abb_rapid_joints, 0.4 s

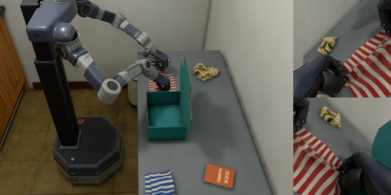R joints 39 66 -100 89 34 -56 57, 552 -111 858, 0 0 -100, 99 16 0, 0, tips 15 50 120, 23 58 126, 4 51 123, -13 50 122, -28 53 110. L joints 34 54 -88 88 25 -65 53, 550 84 858, 0 -1 -100, -99 12 0, 0, tips 19 -46 121, 26 -57 126, 5 -54 124, -13 -50 122, -27 -52 109. Torso joints 609. Base. Camera 464 -1420 2044, 0 72 -69, 100 0 0
T_ROB_R: MoveAbsJ [38.7,65.7,-100.4,89.0,34.4,-56.3,57.2], vmax, fine, tool0;
T_ROB_R: g_MoveTo 0.0;
T_ROB_R: Set_thumb [14.9,50.3,120.4];
T_ROB_R: Set_index [23.5,58.1,126.2];
T_ROB_R: Set_middle [3.9,51.3,123.2];
T_ROB_R: Set_ring [-12.6,50.0,121.8];
T_ROB_R: Set_little [-28.0,52.5,109.5];
T_ROB_L: MoveAbsJ [34.4,53.6,-87.9,88.1,25.1,-65.4,52.5], vmax, fine, tool0;
T_ROB_L: g_MoveTo 0.0;
T_ROB_L: Set_thumb [19.0,-45.6,121.3];
T_ROB_L: Set_index [26.1,-57.5,125.6];
T_ROB_L: Set_middle [5.1,-53.9,124.1];
T_ROB_L: Set_ring [-12.5,-50.2,122.0];
T_ROB_L: Set_little [-27.5,-52.4,109.1];
Set_torso [609.4];
Set_base [0.0,0.0,0.0];

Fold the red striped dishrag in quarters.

T_ROB_R: MoveAbsJ [40.7,69.6,-98.0,96.5,37.9,-62.1,57.9], vmax, fine, tool0;
T_ROB_R: Set_thumb [20.3,76.3,104.0];
T_ROB_R: Set_index [19.2,33.8,114.9];
T_ROB_R: Set_middle [5.1,45.6,120.0];
T_ROB_R: Set_ring [-12.6,49.9,121.8];
T_ROB_R: Set_little [-27.9,52.9,109.5];
T_ROB_L: MoveAbsJ [35.5,57.1,-86.3,95.5,28.3,-72.3,53.6], vmax, fine, tool0;
T_ROB_L: Set_thumb [20.1,-74.4,104.0];
T_ROB_L: Set_index [19.6,-36.7,115.9];
T_ROB_L: Set_middle [5.1,-45.1,119.5];
T_ROB_L: Set_ring [-12.5,-50.6,122.0];
T_ROB_L: Set_little [-27.4,-52.4,109.1];
Set_base [0.0,-0.1,0.0];
